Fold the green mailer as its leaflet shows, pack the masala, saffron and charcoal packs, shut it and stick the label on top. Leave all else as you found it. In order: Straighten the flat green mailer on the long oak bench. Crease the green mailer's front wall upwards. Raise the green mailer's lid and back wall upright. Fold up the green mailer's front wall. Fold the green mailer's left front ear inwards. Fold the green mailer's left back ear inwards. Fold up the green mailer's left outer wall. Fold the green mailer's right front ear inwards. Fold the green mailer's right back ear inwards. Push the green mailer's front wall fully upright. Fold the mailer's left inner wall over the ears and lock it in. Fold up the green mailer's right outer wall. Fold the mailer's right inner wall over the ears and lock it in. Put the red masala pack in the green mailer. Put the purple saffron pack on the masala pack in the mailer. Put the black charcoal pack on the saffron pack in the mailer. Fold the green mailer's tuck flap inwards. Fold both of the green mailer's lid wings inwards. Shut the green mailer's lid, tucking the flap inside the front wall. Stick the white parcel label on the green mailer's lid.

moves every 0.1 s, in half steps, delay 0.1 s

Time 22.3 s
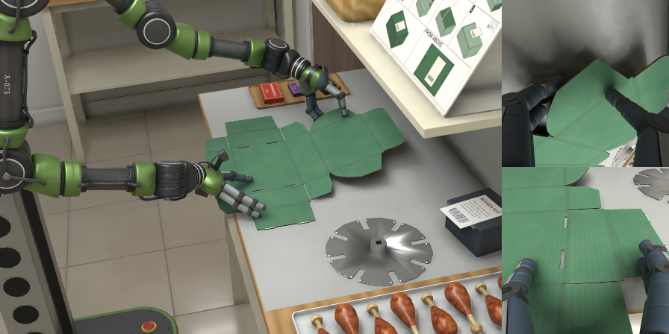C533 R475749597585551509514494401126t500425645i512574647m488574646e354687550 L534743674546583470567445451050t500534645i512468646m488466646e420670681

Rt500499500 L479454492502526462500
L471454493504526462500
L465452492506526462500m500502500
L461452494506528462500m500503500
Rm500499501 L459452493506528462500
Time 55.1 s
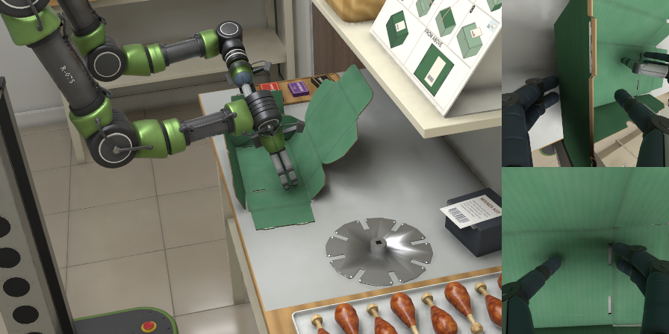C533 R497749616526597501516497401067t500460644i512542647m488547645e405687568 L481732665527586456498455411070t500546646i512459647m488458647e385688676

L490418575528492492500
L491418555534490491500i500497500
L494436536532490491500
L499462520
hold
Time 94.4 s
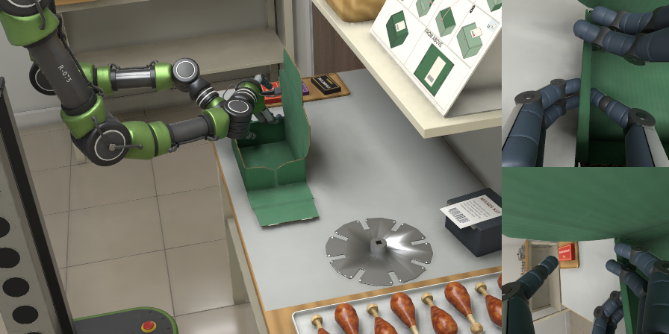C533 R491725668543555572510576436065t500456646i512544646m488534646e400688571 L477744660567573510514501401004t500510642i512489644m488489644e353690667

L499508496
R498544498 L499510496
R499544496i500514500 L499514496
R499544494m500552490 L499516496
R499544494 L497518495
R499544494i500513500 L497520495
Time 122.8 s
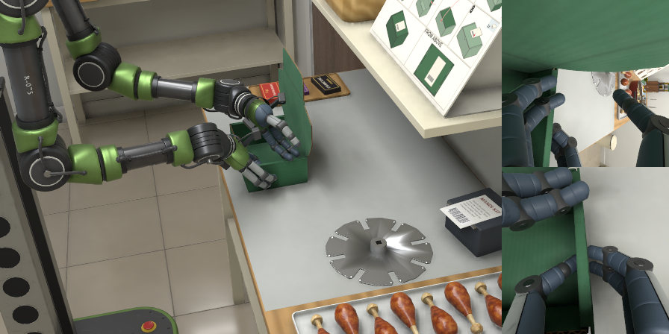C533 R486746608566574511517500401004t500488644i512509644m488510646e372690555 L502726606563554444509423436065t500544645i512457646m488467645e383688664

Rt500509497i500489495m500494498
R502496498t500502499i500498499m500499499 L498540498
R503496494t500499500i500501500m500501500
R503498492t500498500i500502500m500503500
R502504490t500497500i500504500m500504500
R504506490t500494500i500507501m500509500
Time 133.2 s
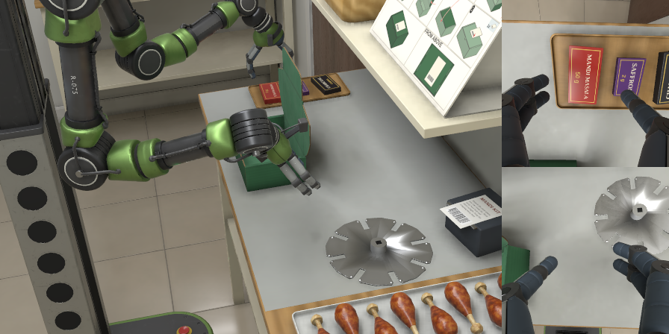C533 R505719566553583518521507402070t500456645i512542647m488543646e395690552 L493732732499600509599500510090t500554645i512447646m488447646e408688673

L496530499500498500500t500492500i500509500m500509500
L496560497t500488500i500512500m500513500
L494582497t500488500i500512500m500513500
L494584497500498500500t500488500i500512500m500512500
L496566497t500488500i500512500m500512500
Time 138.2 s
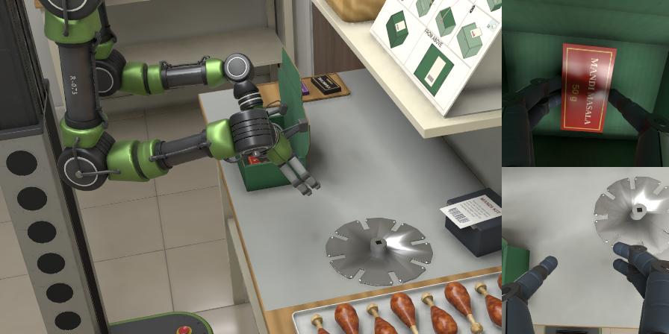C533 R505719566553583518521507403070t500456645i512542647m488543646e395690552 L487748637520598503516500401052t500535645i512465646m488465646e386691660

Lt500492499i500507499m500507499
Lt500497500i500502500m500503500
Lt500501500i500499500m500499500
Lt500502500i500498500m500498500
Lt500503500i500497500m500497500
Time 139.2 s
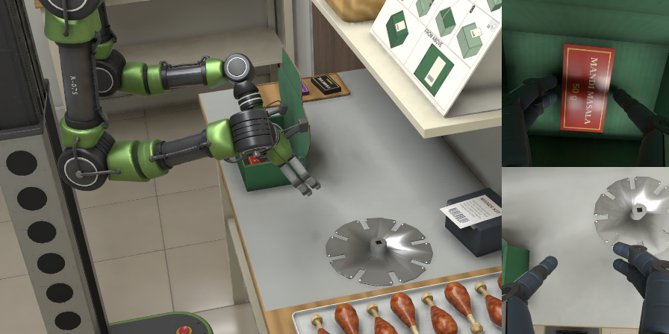C533 R505719566553583518521507403070t500456645i512542647m488543646e395690552 L487748637520598503516500401078t500548645i512453647m488453646e386691660

hold
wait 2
L498496500
L500490500
L500476500
L498456500
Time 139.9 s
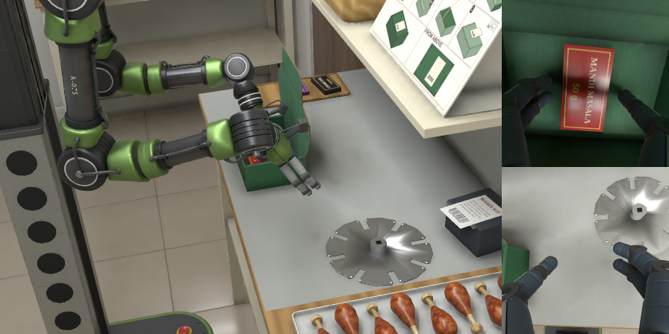C533 R505719566553583518521507403070t500456645i512542647m488543646e395690552 L487748637520598503516500401083t500550645i512451647m488451646e386691660

L490424498501500494500
L483398503502498490500
L476390524502490488500
L475398553502480490500
L476428585499468494500
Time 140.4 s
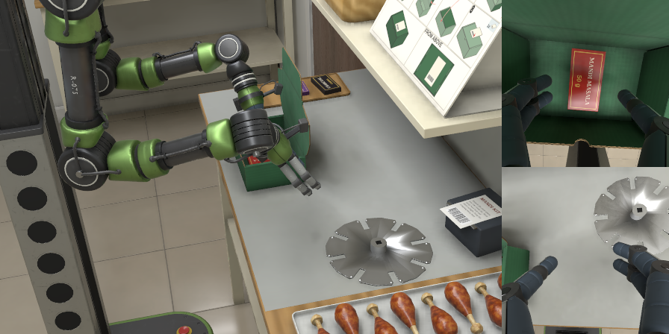C533 R505719566553583518521507403070t500456645i512542647m488543646e395690552 L485732638525597504517500402083t500551645i512451647m488451646e383690660

L480456610496460499500
L482478623495456503500
L483486627495454503500
L483490627495454503500
L484492625497454504500
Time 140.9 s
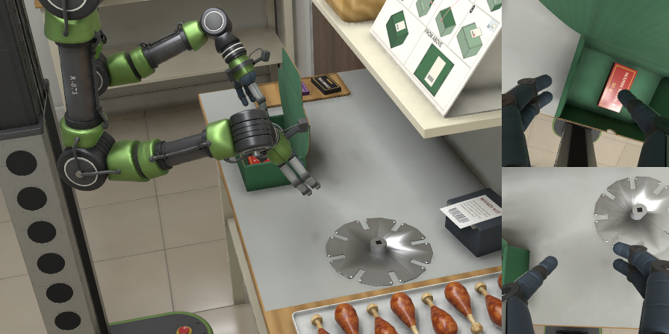C533 R505719566553583518521507403070t500456645i512542647m488543646e395690552 L481722663524597509547496412083t500551645i512451647m488451646e377690656

L486494623497454506500
L492494620497454506500
L506496614495454505500
L519496606495454503500
L533498597495454503500
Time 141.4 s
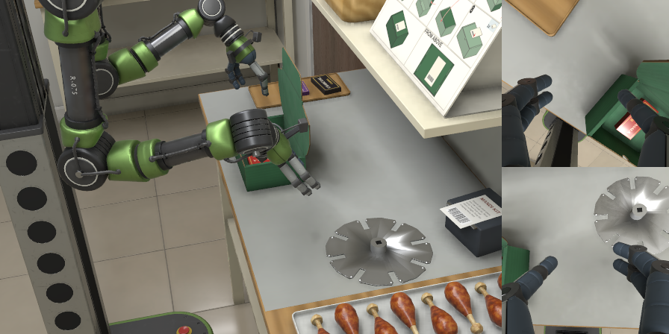C533 R505719566553583518521507403070t500456645i512542647m488543646e395690552 L480720688517598512573495432083t500551645i512451647m488451646e385691656

L544498588497454504500
L554498582497454504500
L560498577497454504500
L563498573495454503500
L565500573495454503500
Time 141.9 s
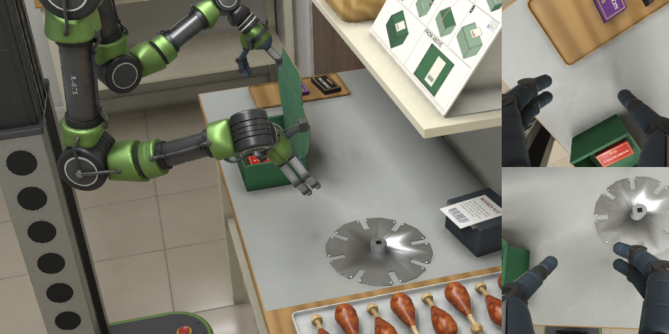C533 R505719566553583518521507403070t500456645i512542647m488543646e395690552 L490721707509599513592496461083t500551645i512451647m488451646e399690664

L567502574495454503500
L567506576495454503500
L568516578495456503500
L568528582495456503500
L567548584497458504500
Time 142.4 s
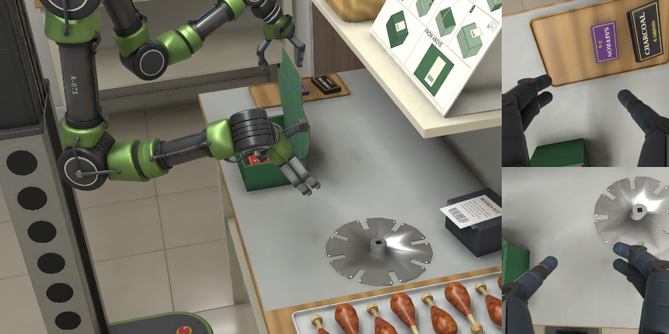C533 R505719566553583518521507403070t500456645i512542647m488543646e395690552 L505723723502599510600499494083t500551645i512451647m488451646e416686675

L560560579498464502500
L540548555500476502500
L518526527500488500500
hold
L498500500
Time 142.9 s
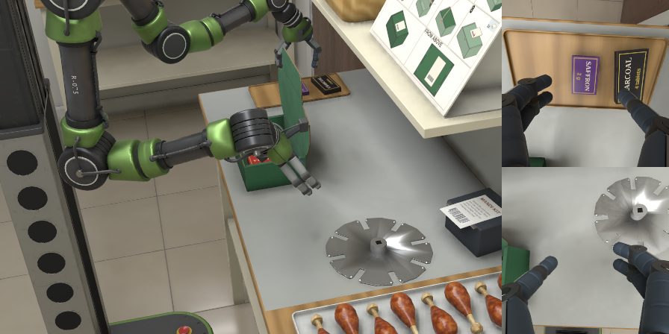C533 R505719567553583518521507402070t500456645i512542647m488543646e395690552 L514732735498600508599501514083t500551645i512451647m488451646e425681681

hold
hold
L496530497500498500500t500491500i500508500m500509500
L494560497t500487500i500512500m500513500
L494582497500496500500t500488500i500512500m500512500
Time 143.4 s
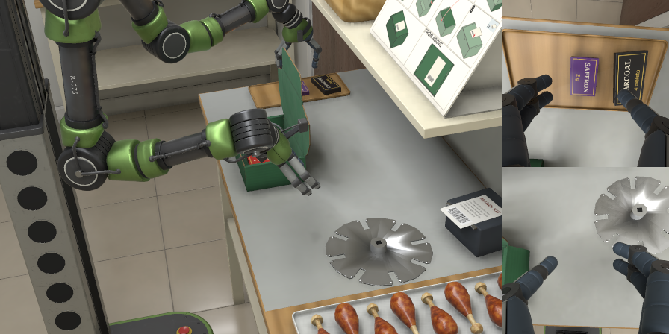C533 R505719566553583518521507402070t500456645i512542647m488543646e395690552 L514734735498600508599500514075t500546645i512454647m488455646e425682681

L494582497t500488500i500512500m500512500
L496566497t500488500i500512500m500512500
L496544497t500498500i500501500m500501500
L498522500t500495499i500504499m500504499
Lt500494499i500505499m500505499
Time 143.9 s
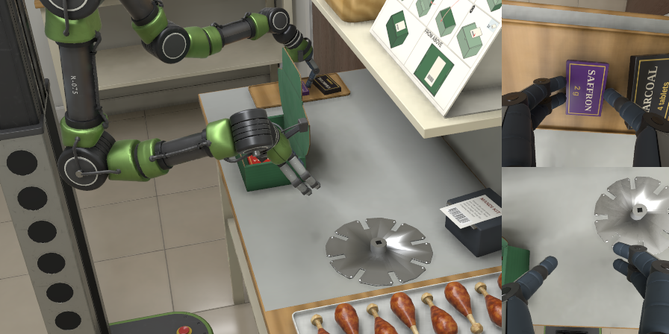C533 R505718566553583518521507402070t500456645i512542647m488543646e395690552 L514748735498600509599500516049t500533645i512467647m488467646e425681681

Lt500492499i500506499m500507500
Lt500493499i500507499m500507500
Lt500492499i500508499m500508500
Lt500492498i500509499m500509499
Lt500491498m500510499
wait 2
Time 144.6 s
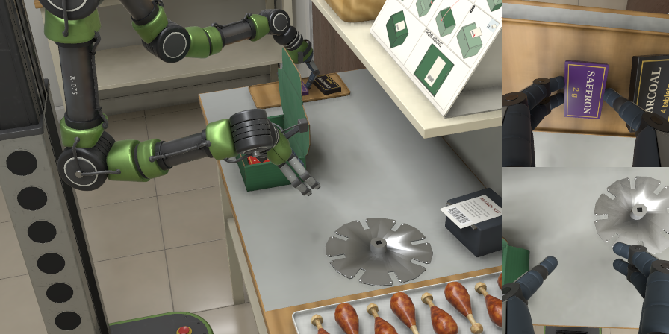C533 R505719566553583518521507403070t500456645i512542647m488543646e395690552 L514749735498600508599501516045t500530645i512468647m488468646e425681682

L498492500t500491498i500510498m500511499
L496476497
L493438491500504498500
L485404479500508498500
L472386463502516498500
L458386447502522498500
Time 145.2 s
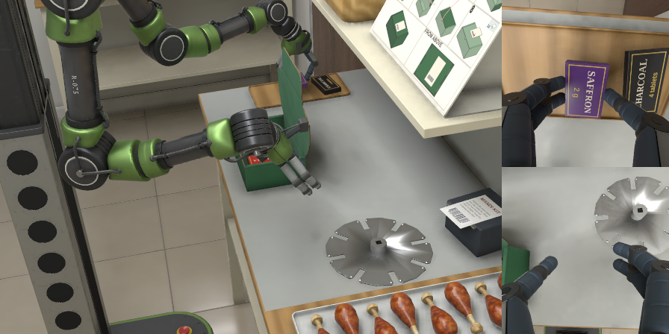C533 R505719567553583517521507402070t500456645i512542647m488543646e395690552 L512736733499600509599500512044t500531645i512469647m488469647e422683679

L446404432502532498500
L437424425502538498500
L432450422502544498500
L430468422502546498500
L429482424502546498500
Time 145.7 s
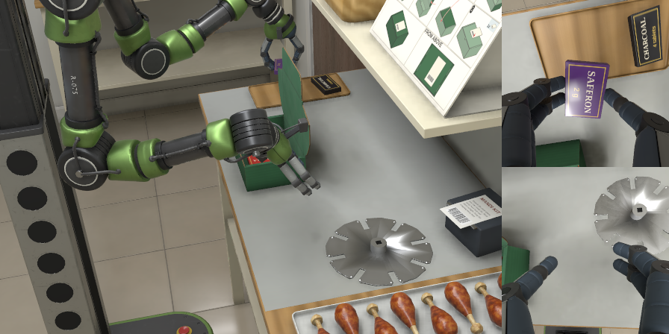C533 R505719566553583518521507402070t500456645i512542647m488543646e395690552 L501721719503599511599498488044t500531645i512469647m488469647e412688672

L431490424502546498500
L431494426502546498500
L433496426502546498500
L435496425502546498500
L440496419502548498500
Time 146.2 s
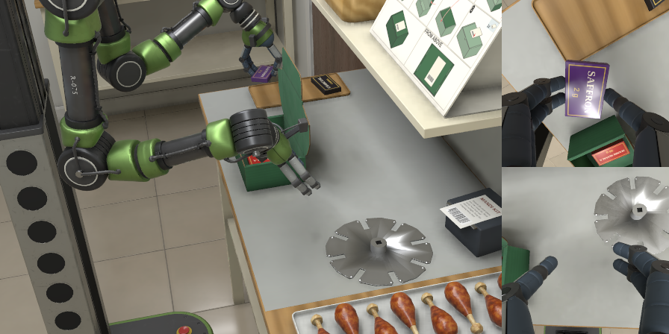C533 R505719566553583518521507402070t500456645i512542647m488543646e395690552 L487719703509599511590497455044t500531645i512469647m488469647e397691663

L451498413502546498500
L463500407505546497500
L478504397505546495500
L492506389505546495500
L501508383503546494500
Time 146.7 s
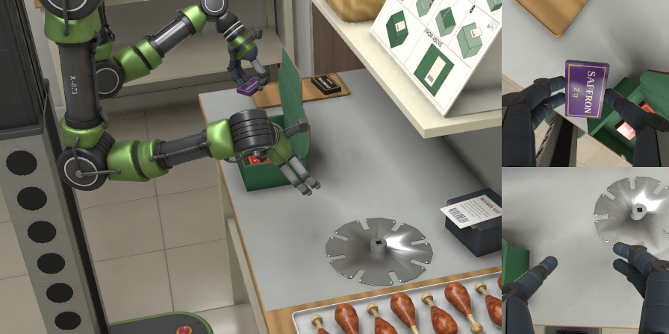C533 R505719566553583518521507402070t500456645i512542647m488543646e395690552 L479720681516598511567498425044t500531645i512469647m488469647e382690656

L508508378503546492500
L510508376503546492500
L512510376505544493500
L512512376505544493500
L514516377503544492500
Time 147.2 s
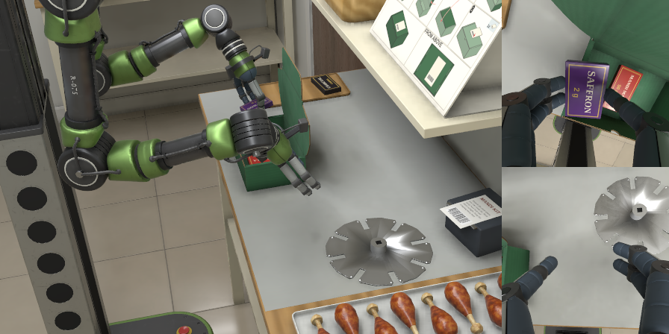C533 R505719566553583518521507402070t500456645i512542647m488543646e395690552 L481722658523597509541499409044t500531645i512469647m488469647e379690657

L516536387503542496500
L520562404500536502500
L522592439499524508500
L521608471496512512500
L513594492498504510500
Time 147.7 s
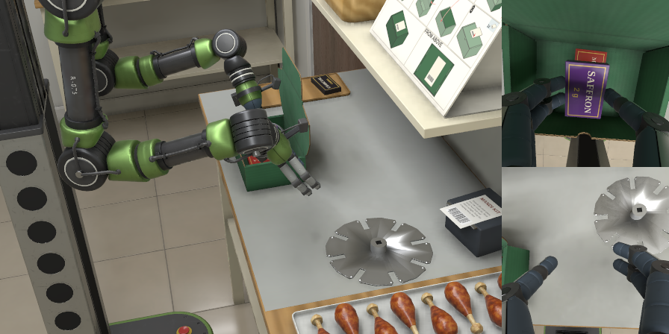C533 R505719566553583518521507402070t500456645i512542647m488543646e395690552 L486736637523597504516500401044t500531645i512469647m488469647e385691660

L506564499
L498532500
hold
L496504499
hold
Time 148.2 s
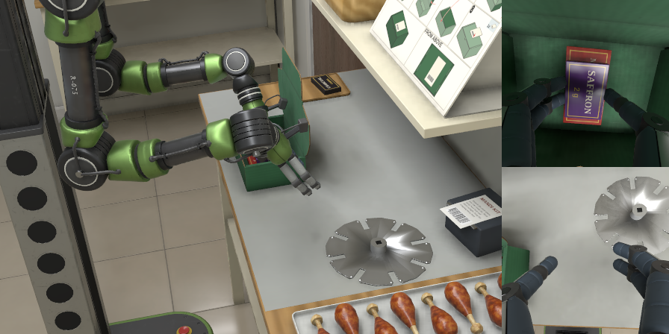C533 R505719566553583518521507403070t500456645i512542647m488543646e395690552 L487744637520598504516501401044t500531645i512469647m488469646e386691660

hold
hold
Lt500495499i500504499m500505499
Lt500501500i500501500m500501500
Lt500501500i500498500m500498500
Lt500502500i500497500m500497500
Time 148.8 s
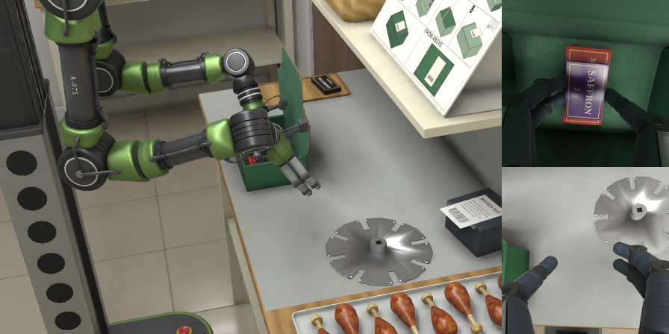C533 R505719566553583518521507403070t500456645i512542647m488543646e395690552 L487745637520598504516501401047t500532645i512468647m488469646e386691660

Lt500503500i500496500m500496500
Lt500508500i500493500m500492500
Lt500516500i500485500m500485500
Lt500517500i500484500m500484500
Lm500488500
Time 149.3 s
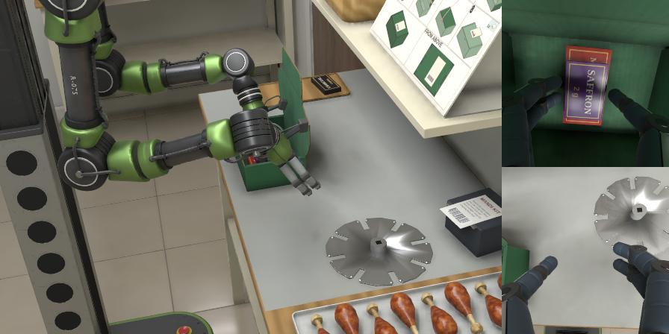C533 R505719566553583518521507403070t500456645i512542647m488543646e395690552 L487745637520598504516501401070t500544645i512457647m488457647e386691660

hold
hold
hold
L498498502i500499500
L498494502
L498484500
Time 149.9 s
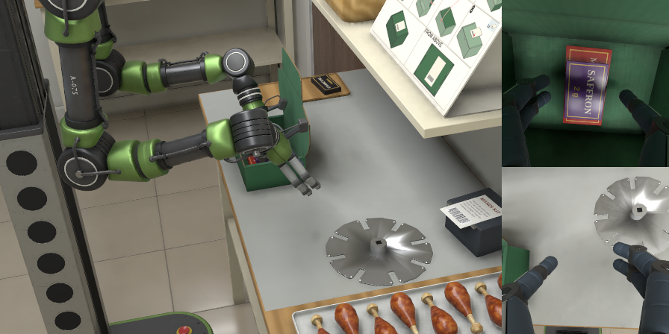C533 R505719566553583518521507403070t500456645i512542647m488543646e395690552 L487744637520598504516500401087t500553645i512448647m488448647e386691660

L498468500
L494440501501500496500
L486408502500498490500
L476398520500490488500
L473408554500478490500
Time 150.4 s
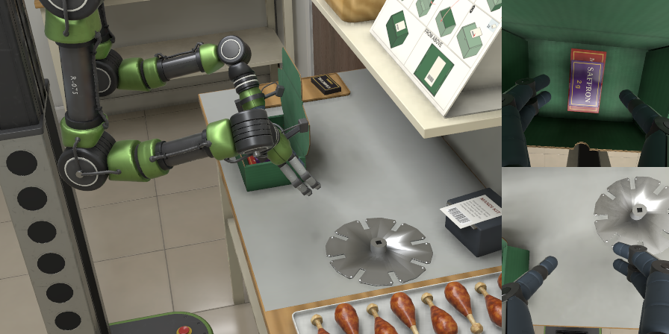C533 R505719566553583518521507403070t500456645i512542647m488543646e395690552 L485731638525597504517500402087t500553645i512448647m488448647e383690660

L476434587499466494500
L480460608496458497500
L483480617496454501500
L485488619495454503500
L483492619497452504500
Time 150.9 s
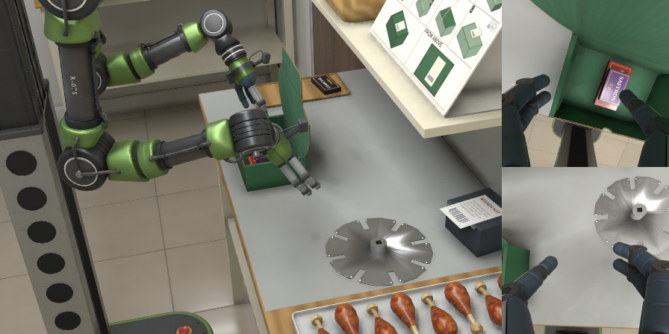C533 R505719566553583518521507403070t500456645i512542647m488543646e395690552 L481722659524597508545496411087t500553645i512448647m488448647e377690657

L483492619497452504500
L485494617497452504500
L491494614495454503500
L499498607495454503500
L510502601495454503500
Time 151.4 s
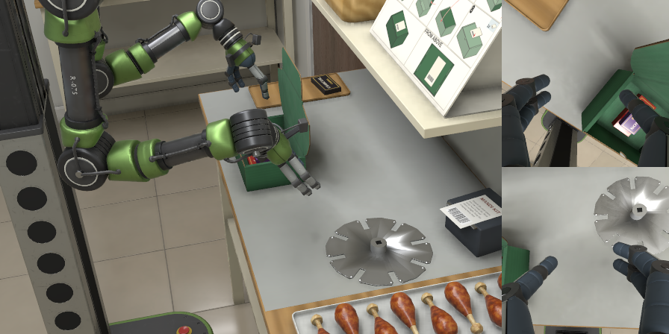C533 R505719566553583518521507403070t500456645i512542647m488543646e395690552 L479721684518598512572495431087t500553645i512448647m488448647e380690654

L519506592497452504500
L529510586497452504500
L538512579495454503500
L545514574495454503500
L549516571495454503500
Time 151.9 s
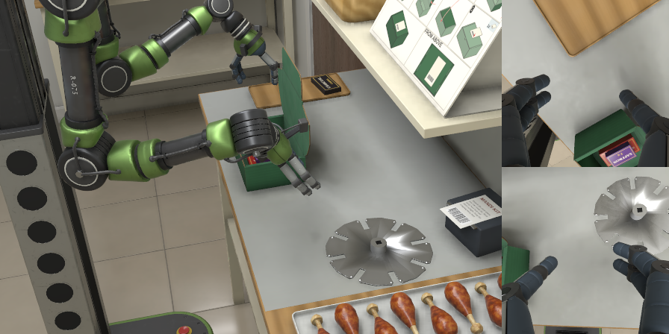C533 R505719566553583518521507403070t500456645i512542647m488543646e395690552 L484723701511598513590495457087t500553645i512448647m488448647e389691658

L552516567495454503500
L556518568495454503500
L558520568495454503500
L563522571495454503500
L571528572495454503500
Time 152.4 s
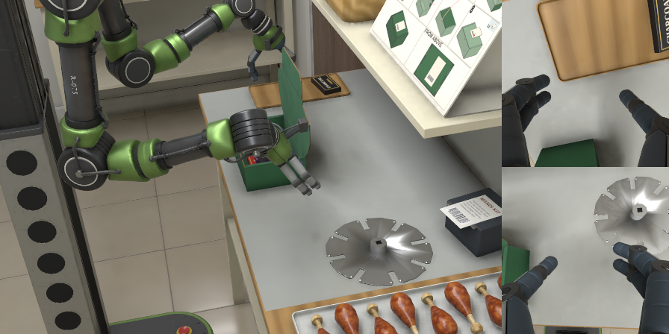C533 R505719566553583518521507403070t500456645i512542647m488543646e395690552 L496727716504599512599497490087t500553645i512448647m488448647e402690666

L581534574498456502500
L591542574498460502500
L598546569498466502500
L603550565498472502500
L585540552500480500500
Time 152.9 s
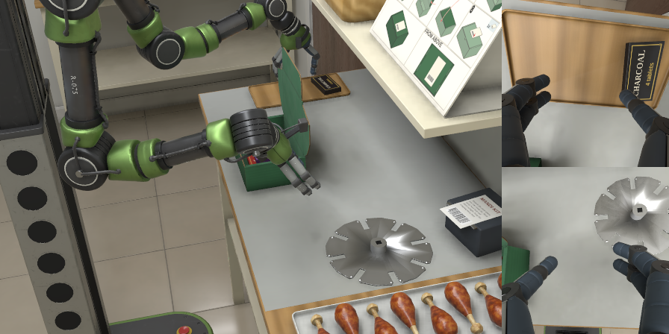C533 R505719567553583518521507402070t500456645i512542647m488543646e395690552 L517737733498600508598501522087t500553645i512448647m488448647e426681680

L552524531
hold
L504500501500498498500
hold
L498498500
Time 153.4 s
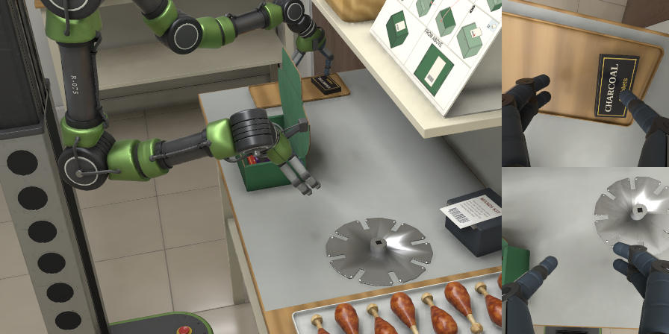C533 R505718566553583518521507403070t500456645i512542647m488543646e395690552 L524740737497600508596500527087t500553645i512448647m488448647e433677684

hold
L504500501t500495500i500504500m500504500
L530502505500498500500t500487500i500512500m500512500
L555508509500496500500t500487500
L565526511500494500500t500488500i500512500m500512500
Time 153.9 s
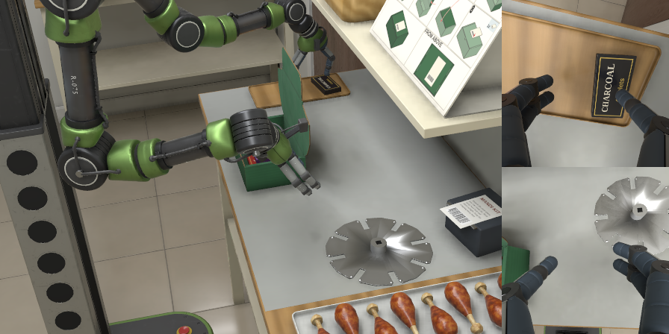C533 R505718566553583518521507402070t500456645i512542647m488543646e395690552 L528741738497600508596500528068t500542645i512457647m488457647e438674686

L556544507t500488500i500512500m500512500
L532546503t500499500i500503500m500503500
L512534500t500496500i500503500m500503500
L498520498t500494499i500504499m500504499
Lt500492499i500506499m500506499
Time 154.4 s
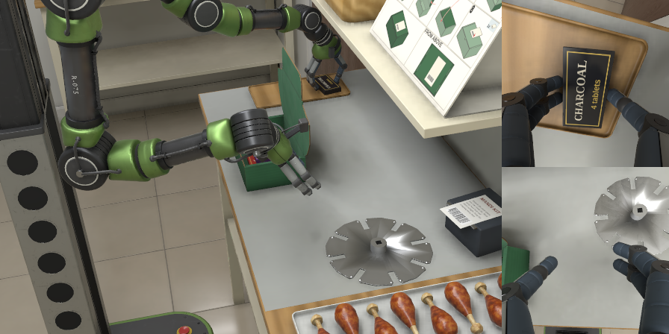C533 R505719567553583518521507403070t500456645i512542647m488543646e395690552 L535749739497600508595501530053t500535645i512465647m488464647e448665690

Lt500493499i500507499m500508499
Lt500492499i500507499
Lt500491498i500508499m500508499
Lt500491498i500509499m500509499
Lt500490498i500510499m500510499
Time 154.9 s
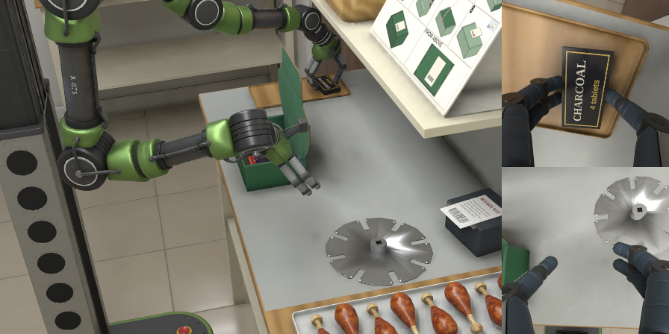C533 R505719566553583518521507403070t500456645i512542647m488543646e395690552 L535749739497600508595501530050t500532645i512465647m488465646e448664691

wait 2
L498492500
L492480497
L467466489502502498500
L435456479502504498500
L406448466502508498500
L392442454500514498500
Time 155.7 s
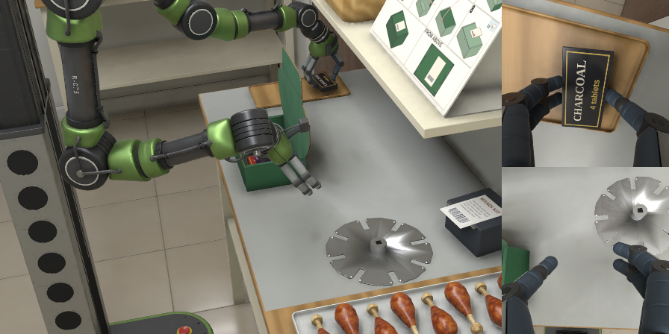C533 R505719567553583517521507402070t500456645i512542647m488543646e395690552 L531745738497600508596500529049t500532645i512466647m488466646e441671687

L385440445500518500500
L384442441500522500500
L389444437502526500500
L394448430502534500500
L405454426502542500500
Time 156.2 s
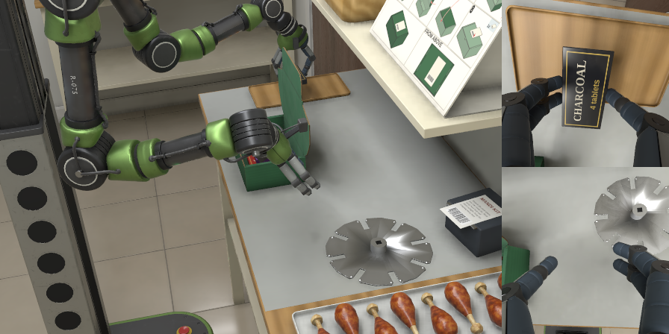C533 R505719566553583518521507402070t500456645i512542647m488543646e395690552 L508733727500600510599499516049t500532645i512466647m488466646e417686675

L419462424502546500500
L431468426502548498500
L441472429502548498500
L445476430502548498500
L447476430502550498500
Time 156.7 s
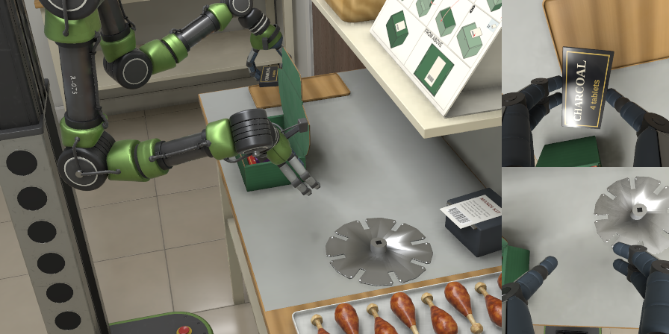C533 R505719566553583518521507402070t500456645i512542647m488543646e395690552 L490725710505599512598497481049t500532645i512466647m488466646e397690663

L449478429502550498500
L451478427502548498500
L456482424504548499500
L463486417505548497500
L474490409505548497500
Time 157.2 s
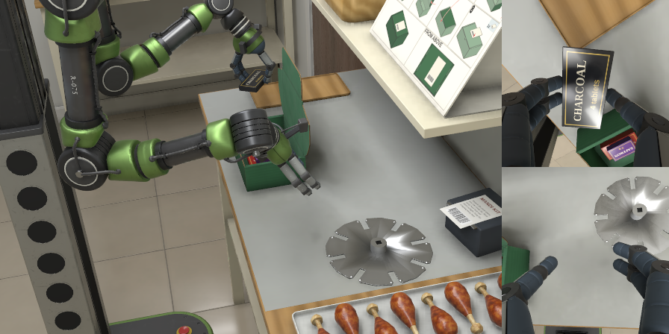C533 R505719566553583518521507402070t500456645i512542647m488543646e395690552 L481721697510599512587497451049t500532645i512466647m488466646e388691658

L488496401503548496500
L497502392503548494500
L506506388505546495500
L509508384505546493500
L511508382505546493500
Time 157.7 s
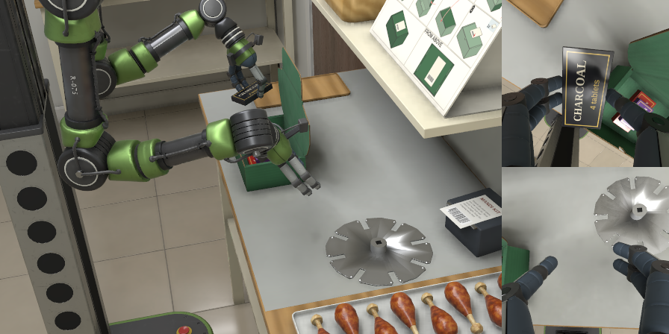C533 R505719566553583518521507402070t500456645i512542647m488543646e395690552 L479720673518598511562498421049t500532645i512466647m488466646e379690656

L511508380503548492500
L511508380503548492500
L513516383503548494500
L515528383503546496500
L520554404502538502500
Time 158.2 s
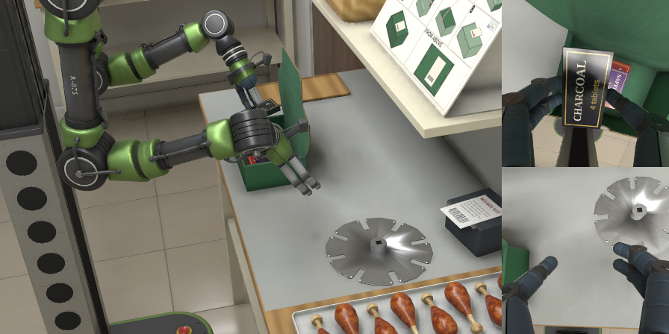C533 R505719566553583518521507402070t500456645i512542647m488543646e395690552 L482723648526596507531499405049t500532645i512466647m488466646e380690659

L524588439498526510500
L523596471498514512500
L514578490
L504548499
L498522500498500502500
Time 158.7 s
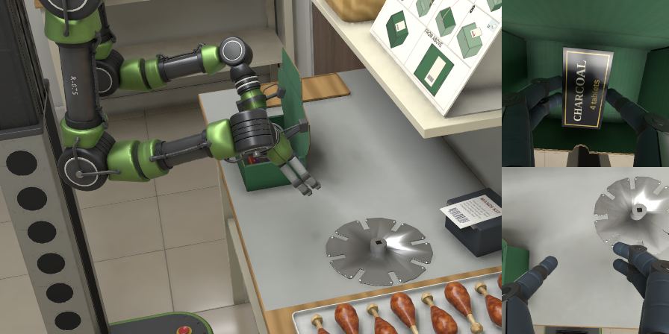C533 R505719566553583518521507402070t500456645i512542647m488543646e395690552 L487738637521598504516501401049t500532645i512466647m488466646e386691660

hold
hold
hold
hold
Lt500495499i500505499m500505500
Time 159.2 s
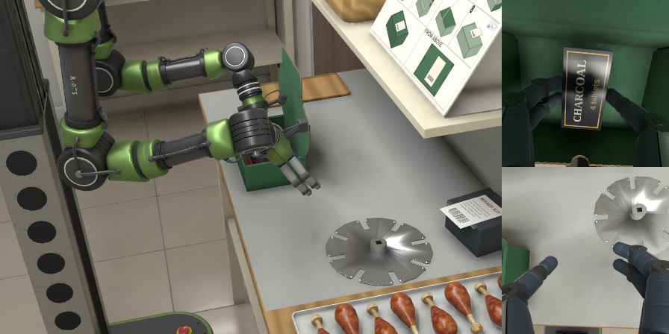C533 R505719566553583518521507403070t500456645i512542647m488543646e395690552 L487741637520598503516500401049t500532645i512466647m488466646e386691660

Lt500501500i500501500m500501500
Lt500501500i500498500m500498500
Lt500502500i500497500m500497500
Lt500503500i500496500m500496500
Lt500509500i500493500m500492500
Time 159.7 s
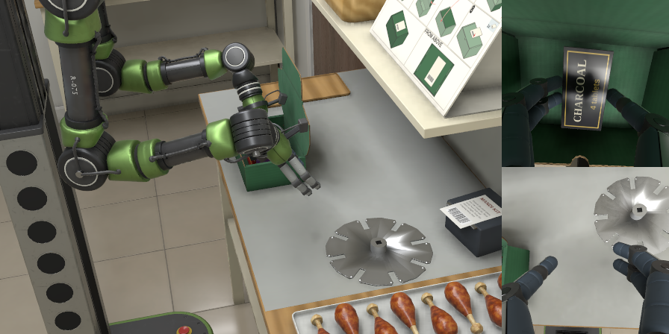C533 R505719566553583518521507403070t500456645i512542647m488543646e395690552 L487741637520598503516500401054t500535645i512463647m488463646e386691660

Lt500509500m500494500
hold
hold
hold
hold
hold
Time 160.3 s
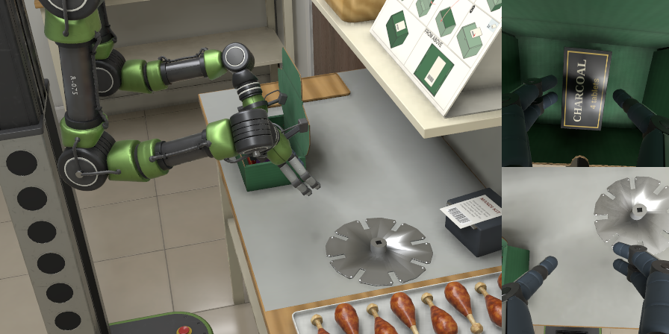C533 R505719566553583518521507403070t500456645i512542647m488543646e395690552 L487741637520598503516500401070t500544645i512457647m488457646e386691660

L498486500
L498464500
L491432503501500494500
L477404504503500484500
L460398522500500474500
L443410549498502465500
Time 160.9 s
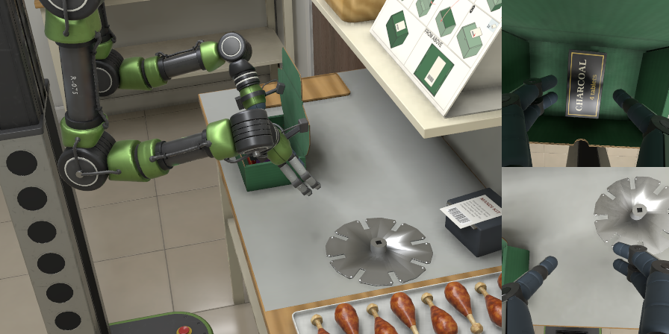C533 R505719566553583518521507403070t500456645i512542647m488543646e395690552 L486732637524597504516500401070t500544645i512457647m488457646e384691660

L446436560497504469500
L465464543497502479500
L485484520
hold
hold
